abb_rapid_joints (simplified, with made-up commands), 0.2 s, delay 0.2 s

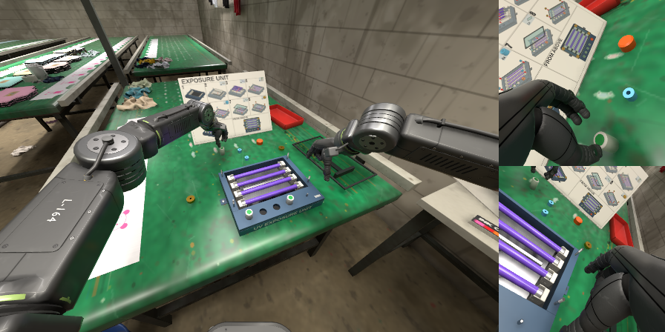R joints 103 63 -92 121 73 -68 47, 504 -200 141, 0 0 -100, 97 26 0, 61, tips 13 -11 103, 13 89 104, 5 37 63, -9 34 55, -18 33 50. L joints 94 14 -105 39 98 -47 8, 743 120 64, 0 1 -100, -95 32 0, 33, tips 13 -16 104, 20 -62 105, 5 -62 105, -8 -34 55, -18 -33 50. Torso joints 595. Base. Head 0 42. Camera 138 -1 472, 74 0 -67, 0 -100 0
T_ROB_R: MoveAbsJ [102.7,62.6,-92.3,120.7,73.1,-67.9,47.5], v10, fine, tool0;
T_ROB_R: g_MoveTo 60.7;
T_ROB_R: Set_thumb [12.6,-10.7,103.2];
T_ROB_R: Set_index [12.6,88.6,103.9];
T_ROB_R: Set_middle [5.2,36.7,62.7];
T_ROB_R: Set_ring [-8.8,34.2,55.1];
T_ROB_R: Set_little [-18.3,32.9,49.8];
T_ROB_L: MoveAbsJ [93.9,13.6,-105.5,39.0,98.3,-46.9,8.0], v10, fine, tool0;
T_ROB_L: g_MoveTo 33.2;
T_ROB_L: Set_thumb [12.8,-16.3,104.1];
T_ROB_L: Set_index [19.9,-61.9,105.2];
T_ROB_L: Set_middle [5.1,-62.4,105.0];
T_ROB_L: Set_ring [-8.3,-33.6,55.1];
T_ROB_L: Set_little [-18.1,-33.0,50.3];
Set_torso [594.7];
Set_base [0.0,0.0,0.0];
Set_head [0.0,41.9];

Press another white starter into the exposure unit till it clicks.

T_ROB_R: Set_thumb [12.7,-10.7,103.3];
T_ROB_R: Set_index [12.2,89.4,104.3];
T_ROB_R: Set_middle [5.4,36.1,63.1];
T_ROB_R: Set_ring [-8.8,34.2,55.2];
T_ROB_R: Set_little [-17.6,33.0,49.1];
T_ROB_L: MoveAbsJ [92.0,14.9,-105.7,41.1,97.1,-44.6,9.3], v60, fine, tool0;
T_ROB_L: g_MoveTo 33.1;
T_ROB_L: Set_thumb [12.9,-16.1,104.1];
T_ROB_L: Set_index [19.9,-62.4,105.2];
T_ROB_L: Set_middle [4.5,-62.0,104.9];
T_ROB_L: Set_little [-17.9,-33.1,49.8];
Set_base [-0.2,0.1,0.0];
Set_head [-0.1,41.9];
